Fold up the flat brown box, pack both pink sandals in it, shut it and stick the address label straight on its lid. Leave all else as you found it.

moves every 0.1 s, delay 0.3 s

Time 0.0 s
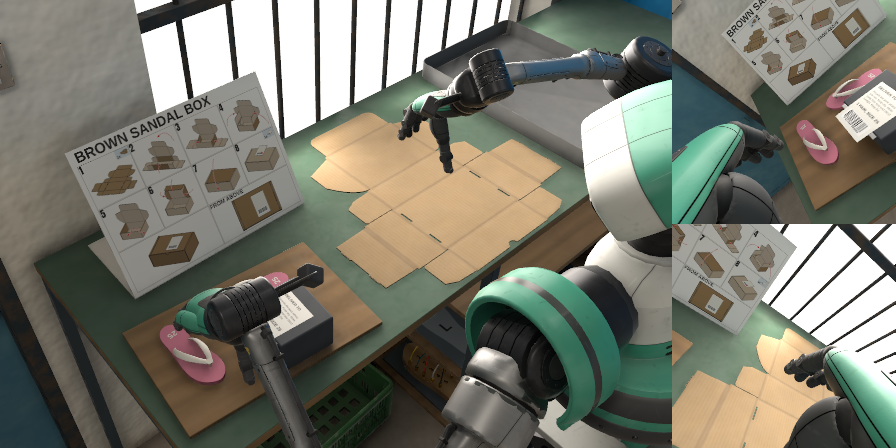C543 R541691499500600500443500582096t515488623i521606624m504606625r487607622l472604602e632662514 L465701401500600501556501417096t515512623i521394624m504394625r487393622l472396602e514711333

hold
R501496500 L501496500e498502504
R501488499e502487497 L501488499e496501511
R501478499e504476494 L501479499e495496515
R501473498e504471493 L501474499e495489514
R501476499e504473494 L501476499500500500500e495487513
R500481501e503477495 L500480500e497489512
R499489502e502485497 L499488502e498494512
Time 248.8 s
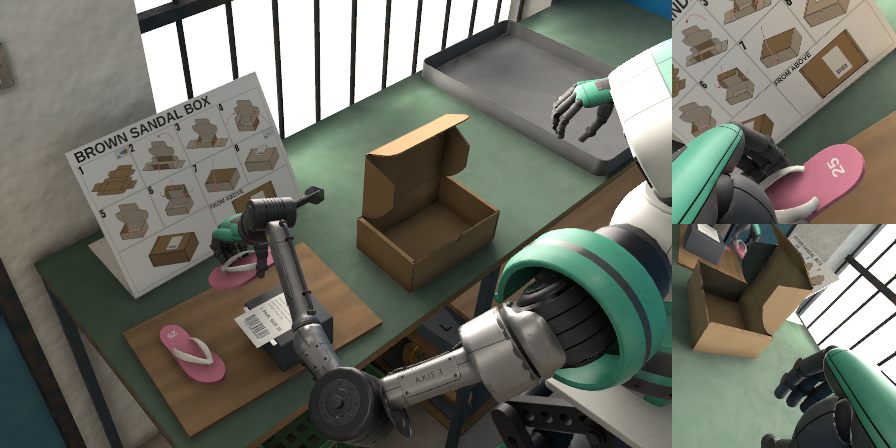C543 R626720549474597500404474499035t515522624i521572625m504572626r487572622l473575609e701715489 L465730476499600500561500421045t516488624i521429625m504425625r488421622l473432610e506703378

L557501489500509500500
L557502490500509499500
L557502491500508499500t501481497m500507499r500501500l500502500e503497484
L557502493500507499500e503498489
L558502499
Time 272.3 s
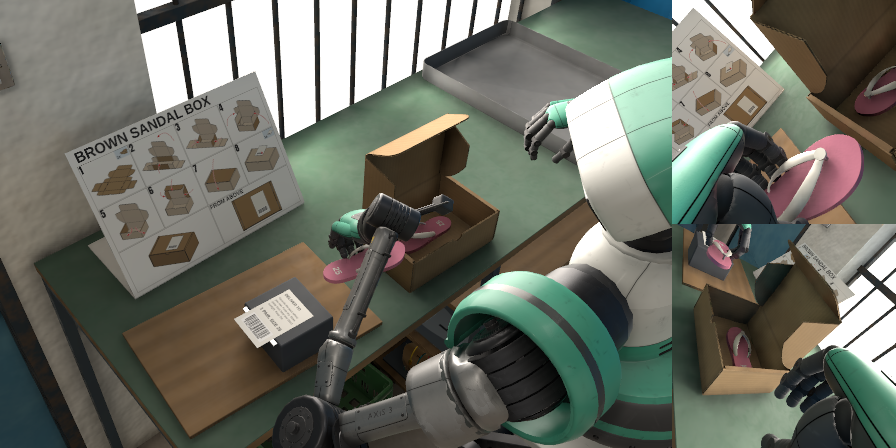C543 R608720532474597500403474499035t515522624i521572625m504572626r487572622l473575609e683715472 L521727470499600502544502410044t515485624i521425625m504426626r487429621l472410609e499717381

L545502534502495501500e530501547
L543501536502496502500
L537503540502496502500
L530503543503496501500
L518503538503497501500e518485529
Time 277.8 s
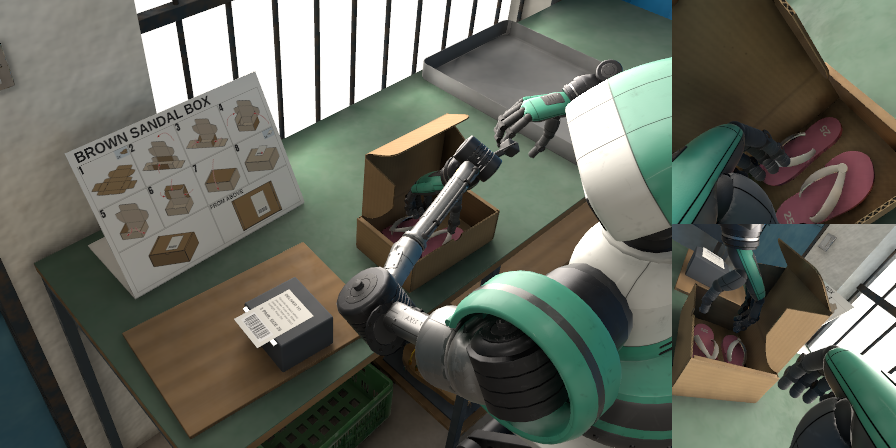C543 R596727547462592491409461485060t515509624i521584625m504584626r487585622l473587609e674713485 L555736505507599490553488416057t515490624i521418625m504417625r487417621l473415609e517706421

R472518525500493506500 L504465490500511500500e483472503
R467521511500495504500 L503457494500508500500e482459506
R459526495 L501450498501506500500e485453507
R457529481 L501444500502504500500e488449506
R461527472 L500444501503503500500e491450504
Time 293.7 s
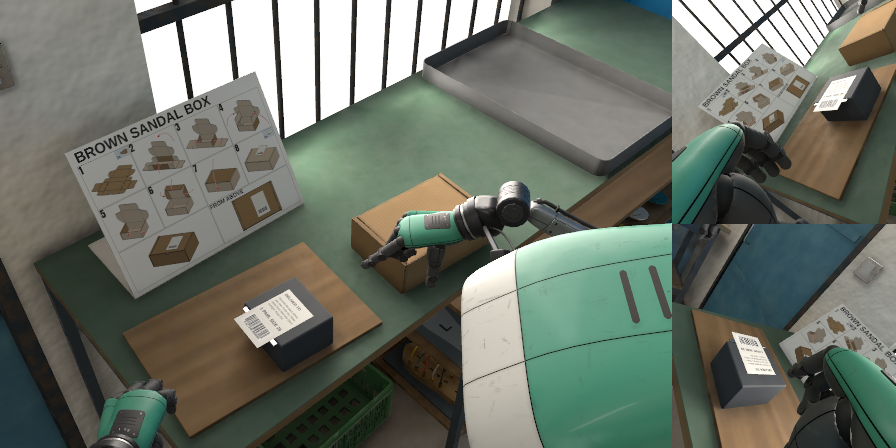C543 R528717451466594503406466507071t515488623i515604624m506544574r490540567l479539559e640703417 L444718379503594534493534406050t515486624i521421626m504420625r487420621l473418609e451670257

R500500500e505466507
Re503481503
hold
hold
hold
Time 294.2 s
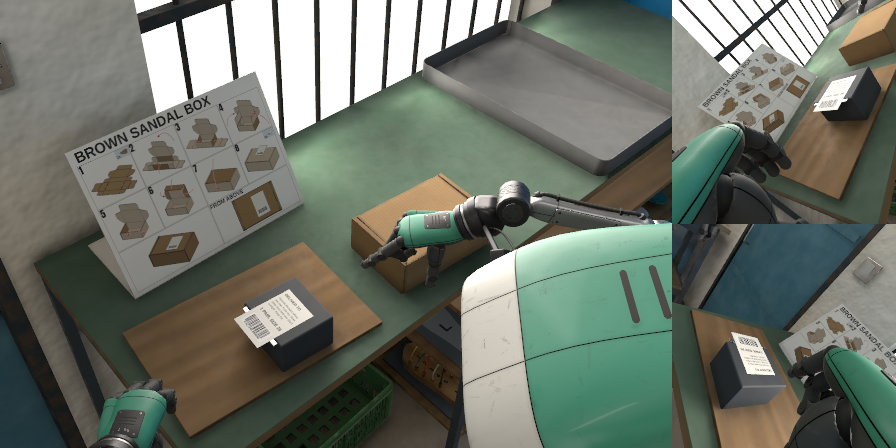C543 R528717451466594503406466507071t515488623i515604624m506544574r490540567l479539559e646682422 L444718379503594534493534406050t515486624i521421626m504420625r487420621l473418609e451670257

R486500493501506504500t500504501i500495501
R472499485503512507500t500510501i500490501e491519503
R462498479504515510500t500512501i500489500e482547499
R459497478505516512500t500513500i500492499e471570492
R459496479505516512500t500512500i500491499e461578484
R460496479505516512500t500512500i500488500
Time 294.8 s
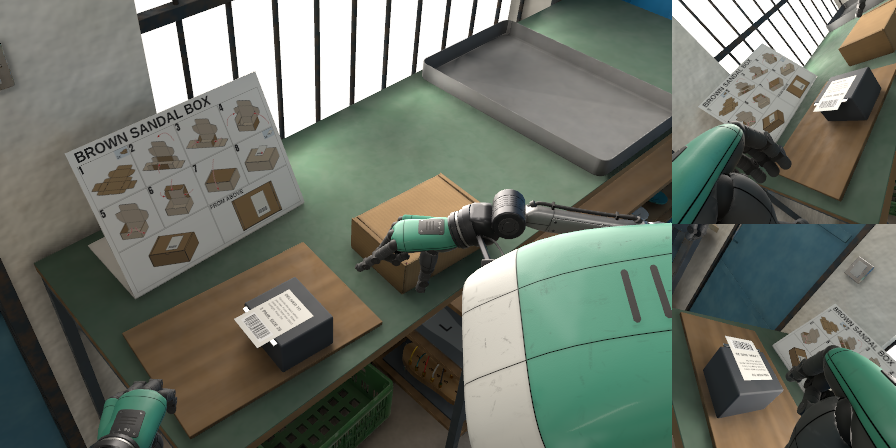C543 R521717448461592509410460515059t515495624i515595626m506544574r490540567l479539559e642690422 L444718379503594534493534406050t515486624i521421626m504420625r487420621l473418609e451670257

R459496480505516512500t500512500i500487500
R459497479505517512500t500511500i500488500
R460498479505517511500t500509500i500495500
R462500478505517511500t500502500i500497500
R467507478506516511500t500502500e458532446
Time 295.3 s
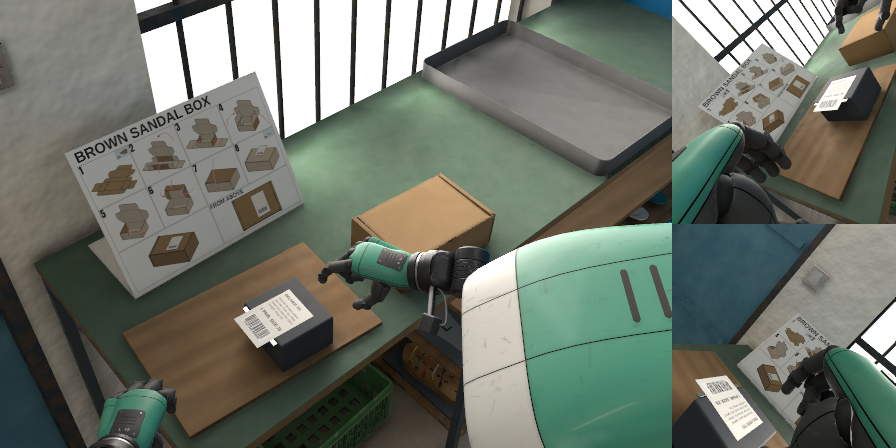C543 R502716439450582526424443532034t515513624i515579625m506544574r490540567l479539559e625719414 L444718379503594534493534406050t515486624i521421626m504420625r487420621l473418609e451670257

R474515478507516511500t500503499i500495499r500500499e470524443
R481525478509515511500t500501500i500499500e485515450
R486533478509514510500t500504500i500497500e493508466
R488541482509512509500t501509499i501491499m500500497r500500498l500501498e495502490
R487545490508510508500t500499500i500501500m500500501r500501500l500500501e491500505
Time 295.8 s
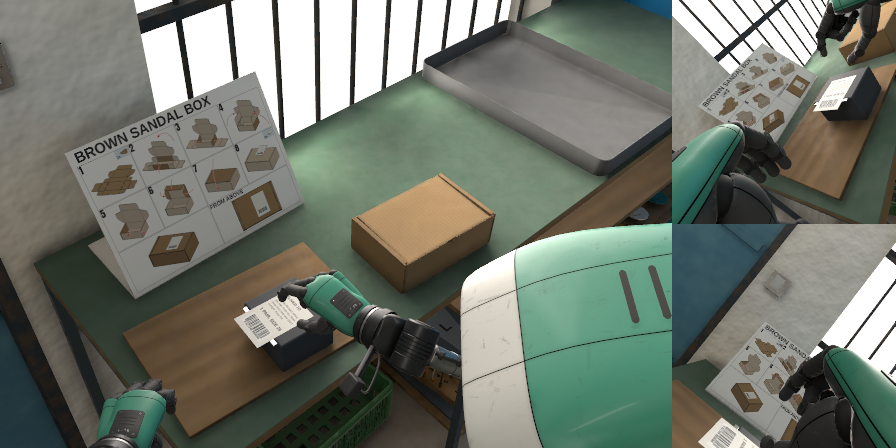C543 R484718430446569548447428545022t515521624i515572625m506544574r490540566l479539559e601739390 L444718379503594534493534406050t515486624i521421626m504420625r487420621l473418609e451670257

R489539499506506505500m500500501l500500501e490499508
R491529505t499495501r500500501e492499505
R496515505e496499503
hold
hold
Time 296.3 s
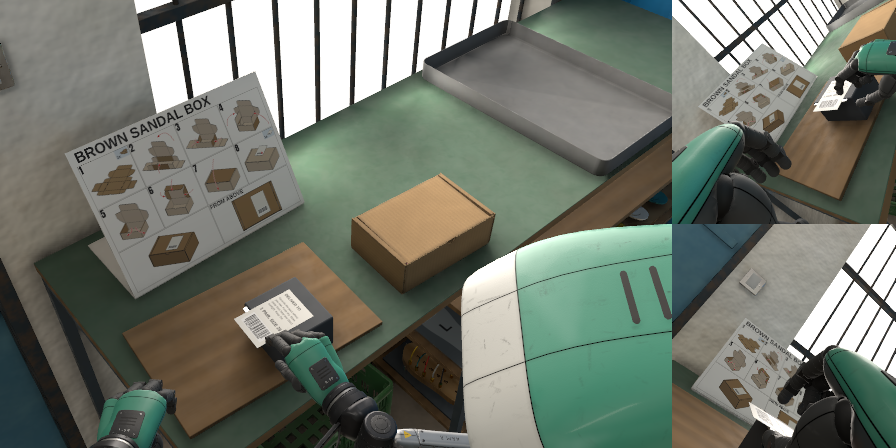C543 R477737423448554567467416542019t515523624i516570625m506544574r490540566l479539559e596741384 L444718379503594534493534406050t515486624i521421626m504420625r487420621l473418609e451670257

hold
hold
hold
R500500500
hold
hold
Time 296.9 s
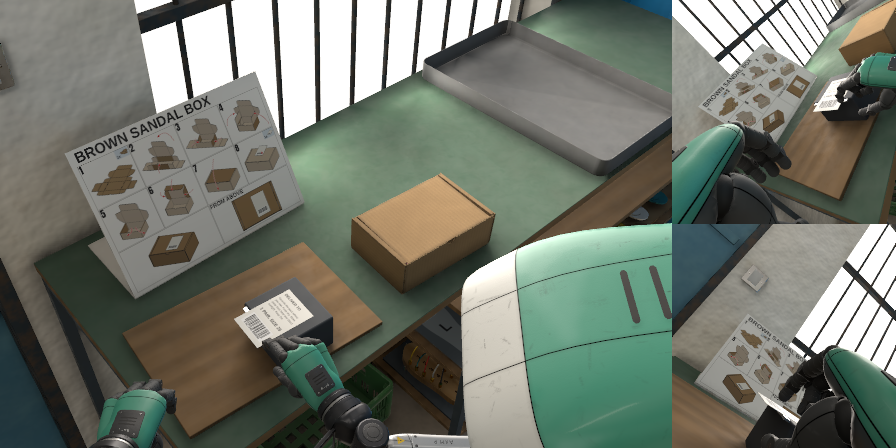C543 R476741425448553567467415542021t515522625i515572625m506544574r490540566l479539560e596740384 L444718379503594534493534406050t515486624i521421626m504420625r487420621l473418609e451670257

hold
R496499506t500508499i499496500e495498510
R492499513500501501500e491496518
R490499517t500506500i500496500e489495517
R489500516t500503500i500495500e489496511
R489499514t500503500
R490499513t500504500i500495500
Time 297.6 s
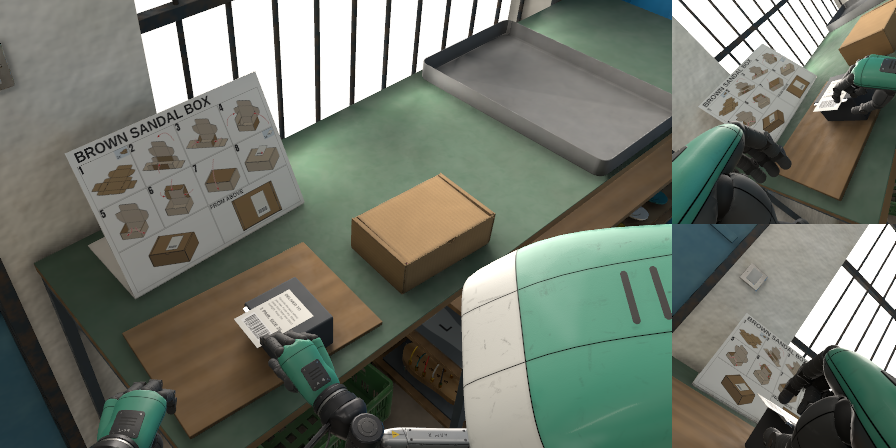C543 R474741428448553567468415542013t515528624i515569625m506544574r490540566l479539560e594740388 L444718379503594534493534406050t515486624i521421626m504420625r487420621l473418609e451670257

R494499509i501495500
R498499504t500504500i501495500
Rt500504500i501495500
Rt500504500i500495500
Rt500504500i500495500
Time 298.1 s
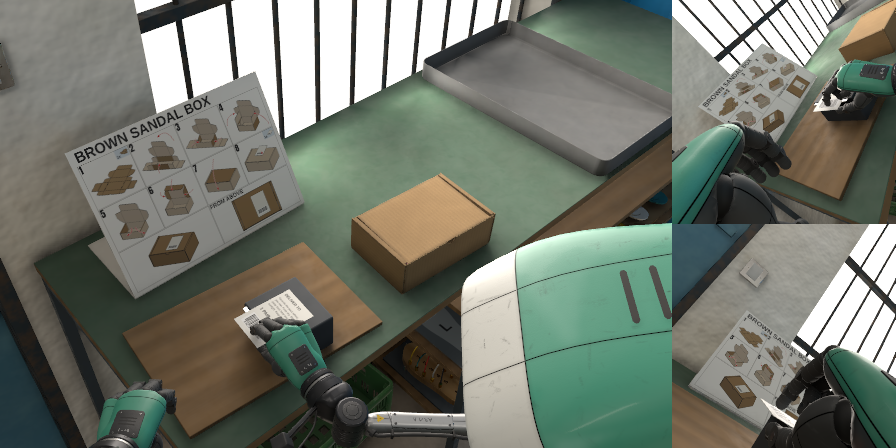C543 R470741434448553567468415542005t515533624i516562625m506544574r490540566l479539560e589738392 L444718379503594534493534406050t515486624i521421626m504420625r487420621l473418609e451670257

R500500500t500504500i500495500
Rt500504500i501495500
Rt500504500i500499500
Rt500502499i501495498
Rt500506498i501491497m500500498r500500498l500500499
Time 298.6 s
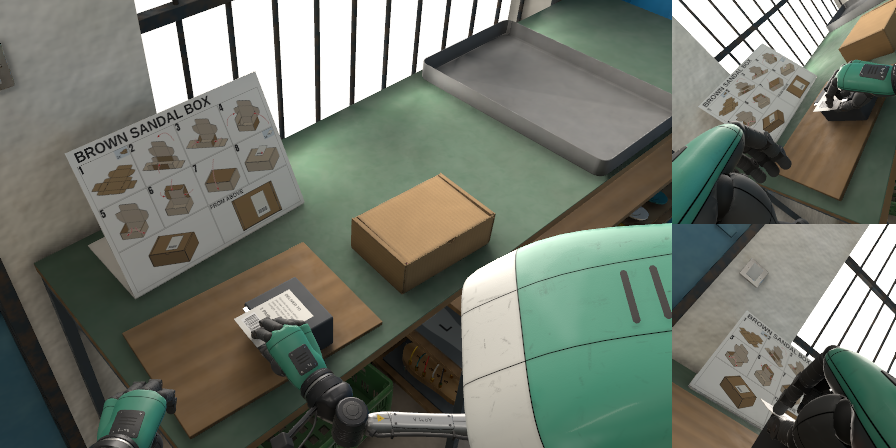C543 R470740434448553567468415542000t515539625i516555626m506544574r490540566l479539560e589738392 L444718379503594534493534406050t515486624i521421626m504420625r487420621l473418609e451670257

Rt501509496i503486495m500500497r500500497l501500497
Rm500500497r500500497
Ri502487495m500500497r500500497l501501497
Rm500500497r500500497
R500500500i501488495m500500497r500500497l500500498
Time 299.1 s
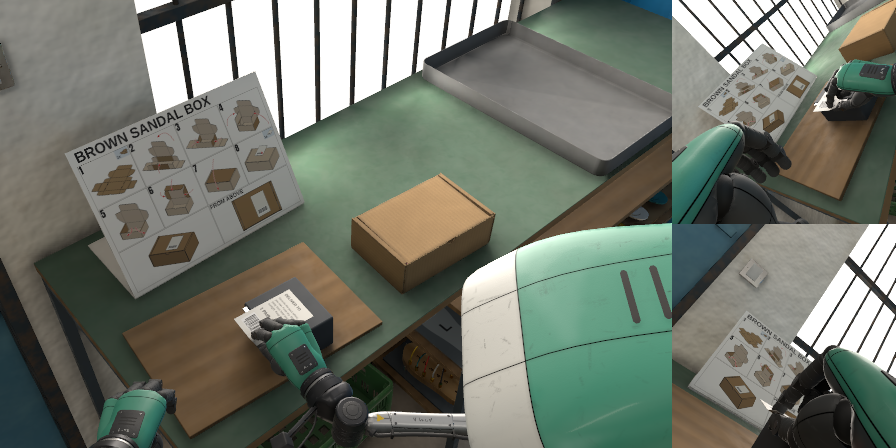C543 R470740434448553567468415542000t516542623i518554626m506544571r490540563l479539557e589738392 L444718379503594534493534406050t515486624i521421626m504420625r487420621l473418609e451670257

R501495500m500500497r500500497l500500498
R501489500m500500497l500500498
R502484500m500500497r500501497l500501498
R502482499m500500497l500501498
R502482500
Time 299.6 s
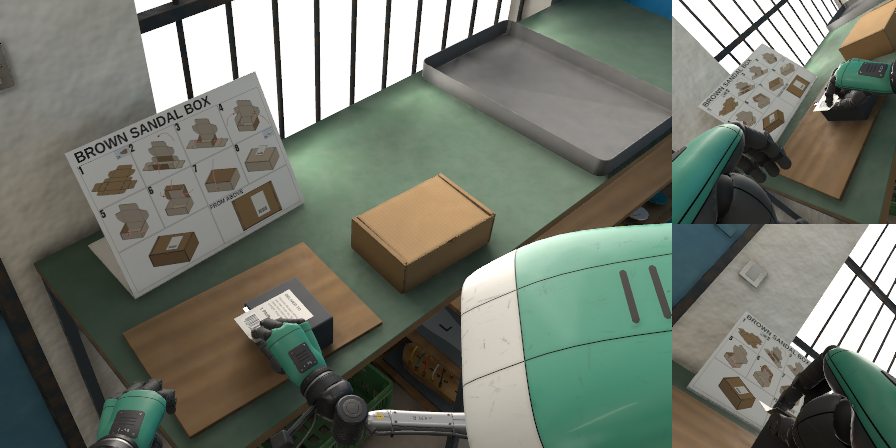C543 R470739435448553567468415542000t516542623i517553625m506544566r490540559l479540553e589738392 L444718379503594534493534406050t515486624i521421626m504420625r487420621l473418609e451670257

R502480500m500501498r499501499l500501499
R505467504498500498500
R509454507496499496500e499497510
R518452510495496494500r500502499e508494519
R527462512494491492500
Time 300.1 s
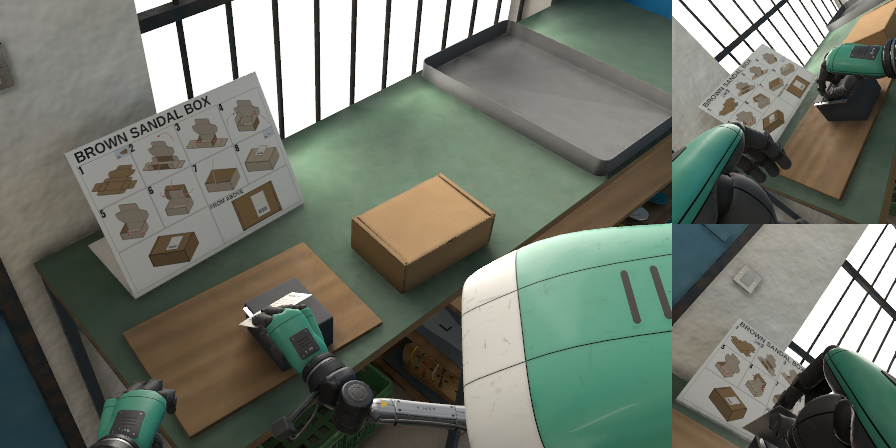C543 R471730435448553567468415542000t516542623i517552625m506545563r490541557l478541551e589738392 L444718379503594534493535406050t515486624i521421626m504420625r487420621l473418609e451670257

R533479512494487490500
R535493511494485489500
R536501510494484489500
R535502510494484489500
R535503510494484489500
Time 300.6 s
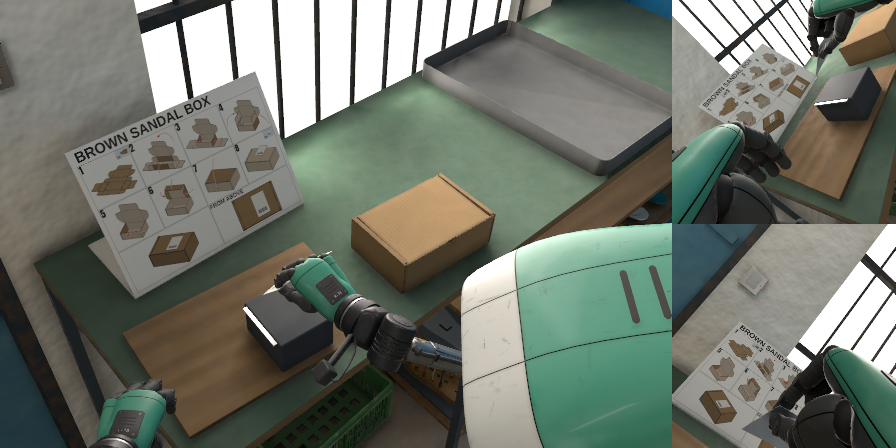C543 R484713440448567553448426544000t516542623i517552625m506545563r490543556l478542551e601732405 L444718379503594534493535406050t515486624i521421626m504420625r487420621l473418609e451670257

R535503511494484489500
R535503511493483489500
R535503511493483489500
R535502511493484489500
R535503511493484489500
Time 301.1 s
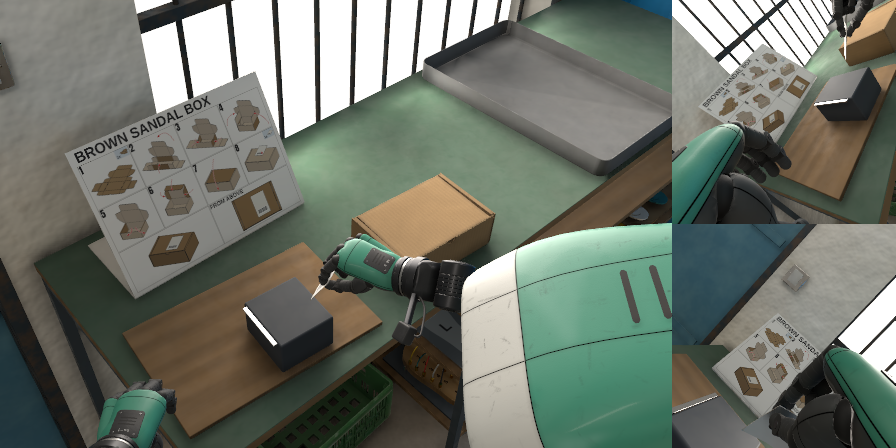C543 R502715444451581531425442532000t516542623i517552625m506545563r490543556l478542551e627711421 L444718379503594534493535406050t515486624i521421626m504420625r487420621l473418609e451670257

R534503512493485489500
R533502513494486490500
R527501511495489492500
R520501508496491494500
R511501505497494497500
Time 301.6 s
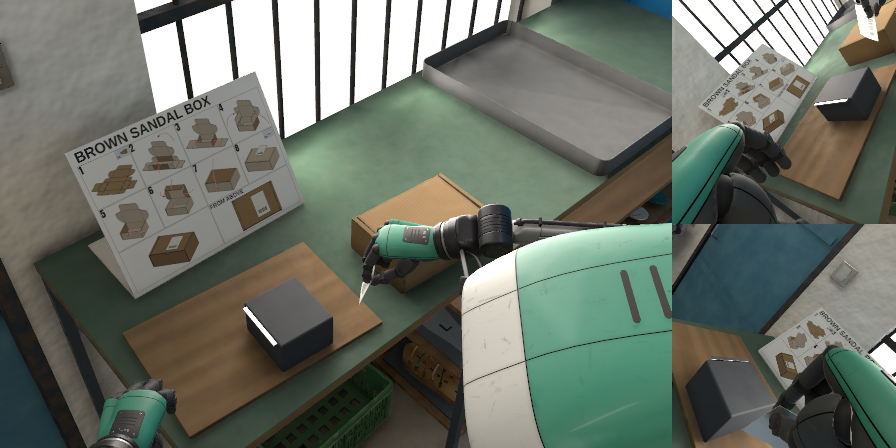C543 R518717447460591511410459515000t516542623i517552625m506545563r490543556l478542551e642682426 L444718379503594534493535406050t515486624i521421626m504420625r487420621l473418609e451670257

hold
R501500500499500499500
R500500500
hold
hold
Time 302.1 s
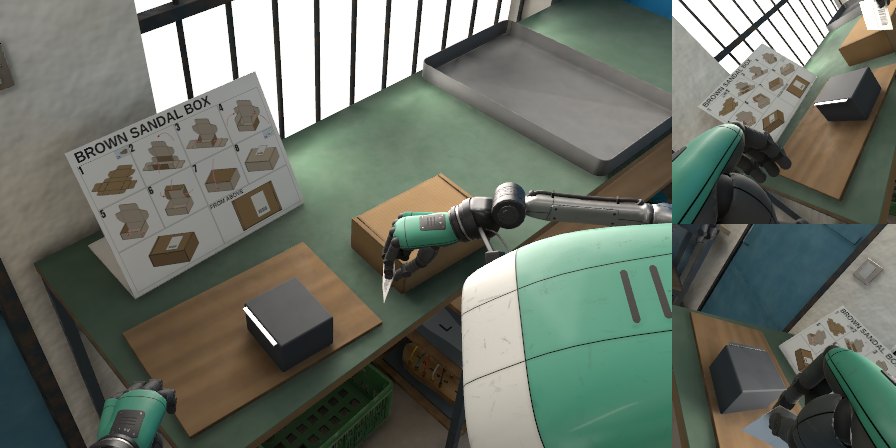C543 R526717450466594503406466507000t516542623i517552625m506545563r490543556l478542551e645673424 L444718379503594534493534406050t515486624i521421626m504420625r487420621l473418609e451670257

B503493500
B508480500
B513465500
B516455500
Rt502508497 B517453500
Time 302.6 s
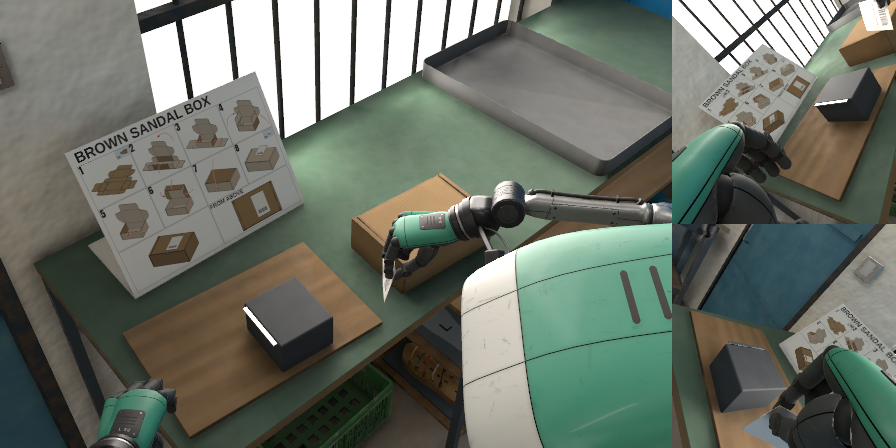C543 R526717451467594503406467507000t516542623i517552625m506545563r490543556l478542551e646673428 L445718381503594535493535407050t515486624i521421626m504420625r487420621l473418609e452670261

B515459500
B510473500
B505486500
B505487500
B510474500
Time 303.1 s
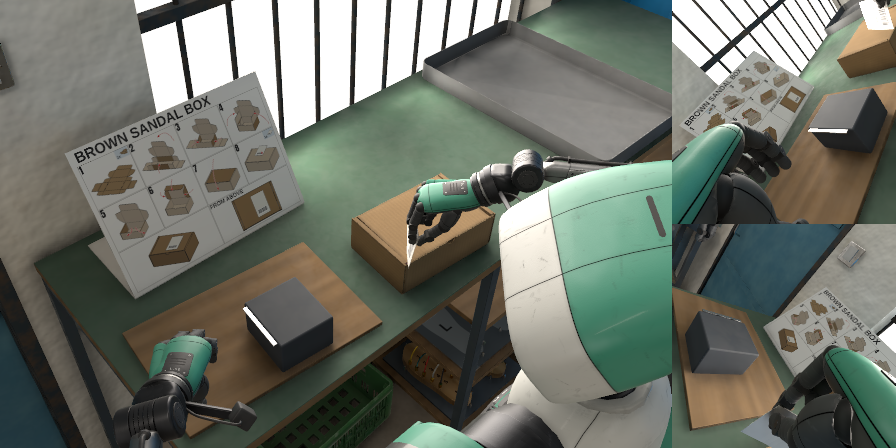C543 R538718473466594502406466507000t516542623i517552625m506545563r490543556l478542551e657673446 L457718402502594534493534406050t515486624i521421626m504420625r487420621l473418609e463670279

B515460500
B518453499
B517454499
B514464500
B507481501
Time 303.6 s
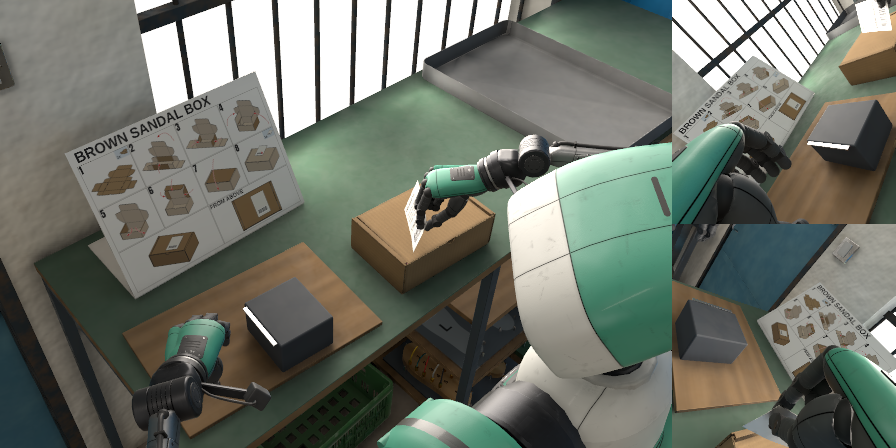C543 R543717482467594503406467507000t516542623i517552625m506545563r490543556l478542551e662673455 L462718411503594535493535407050t515486624i521421626m504420625r487420621l473418609e468670288

B504489500
B506482500
B513467500
B517456500
B518452499
